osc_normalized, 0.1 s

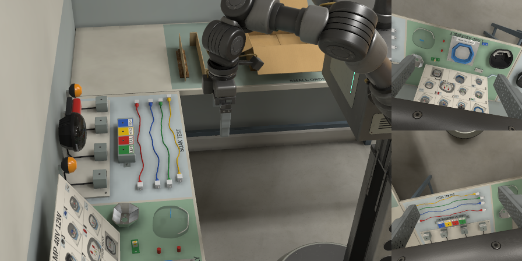R 350 -167 555, 0 0 -100, 0 100 0, 110. L 540 276 538, 0 0 -100, 0 100 0, 110. Base. Camera 742 1404 1397, -10 -78 -62, -99 12 1

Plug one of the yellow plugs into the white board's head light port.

[0.000, 0.000, 0.000, 0.000, 0.000, 0.000, -1.00, 0.000, 0.000, 0.000, 0.000, 0.000, 0.000, -1.00, 0.085, 0.002, 0.090]
